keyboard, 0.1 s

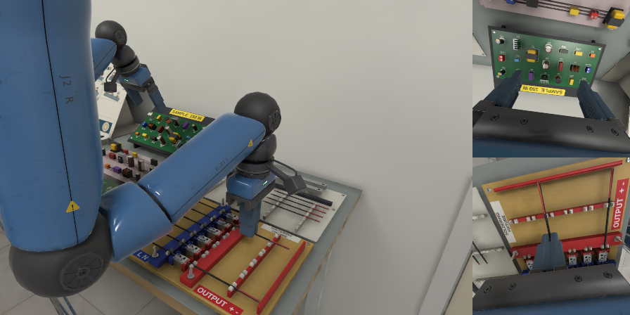R 43 356 486, 1 100 2, -54 2 -84, 2. L -255 237 929, 27 87 42, -82 -3 57, 94. Base. Camera 1223, 2 40 92, 100 -5 0

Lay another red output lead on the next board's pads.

R> a9 f2 s15 x2
